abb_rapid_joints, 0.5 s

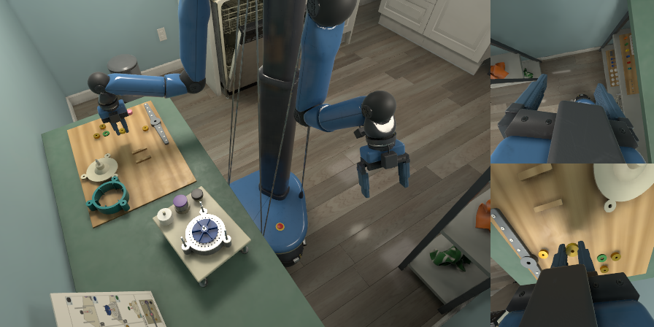R joints 41 2 107 0 -109 -97, 353 -457 77, 0 -1 -100, 83 -56 1, 23. L joints 58 -9 145 0 -109 -18, 254 497 237, 24 40 -88, 66 -73 -15, 94. Torso joints 809. Base. Camera 838 447 930, -52 -35 -78, -52 86 -4
T_ROB_R: MoveAbsJ [41.3,2.1,106.9,-0.4,-108.5,-97.1], vmax, fine, tool0;
T_ROB_R: g_MoveTo 23.5;
T_ROB_L: MoveAbsJ [58.1,-8.8,145.4,-0.2,-108.7,-18.1], vmax, fine, tool0;
T_ROB_L: g_MoveTo 94.0;
Set_torso [809.2];
Set_base [0.0,0.0,0.0];

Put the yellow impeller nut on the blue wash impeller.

T_ROB_R: MoveAbsJ [18.9,-1.3,116.1,-0.2,-112.9,-97.3], vmax, fine, tool0;
T_ROB_R: g_MoveTo 15.4;
Set_base [-0.2,-0.2,0.0];
